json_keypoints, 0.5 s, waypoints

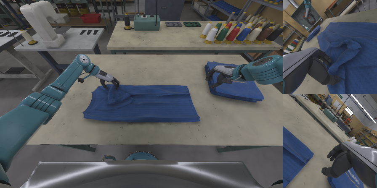R 500 -376 152, 9 0 -100, 100 0 9, 36, tips 15 21 124, 21 72 125, 4 72 125. L 563 207 31, 0 -4 -100, 0 100 -4, 51, tips 15 -14 125, 21 -80 126, 4 -80 125. Base. Head 0 54. Camera 149 0 531, 58 0 -81, 0 -100 0
{"right": {"points": [489.4, -375.8, 271.8, 472.0, -375.5, 149.9, 527.5, -375.8, 154.7], "thumb": [15.0, 21.4, 124.1], "index": [21.0, 72.3, 125.4], "middle": [4.0, 71.9, 125.0]}, "left": {"points": [564.0, 211.1, 151.3, 563.5, 242.2, 30.0, 563.4, 171.1, 32.7], "thumb": [15.3, -14.0, 124.5], "index": [21.0, -79.9, 125.6], "middle": [3.8, -80.3, 125.3]}, "base": [0.0, 0.0, 0.000], "head": [0.000, 0.948]}

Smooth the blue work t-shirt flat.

{"right": {"points": [489.3, -375.7, 271.9, 471.8, -375.5, 149.9, 527.6, -375.7, 154.8], "thumb": [15.0, 20.4, 124.2]}, "left": {"points": [565.9, 209.1, 143.9, 566.1, 238.3, 22.1, 565.9, 166.8, 26.0], "thumb": [15.4, -13.6, 124.6], "index": [21.0, -80.1, 125.6], "middle": [3.8, -80.6, 125.3]}, "base": [0.1, 0.0, 0.000], "head": [-0.002, 0.948]}
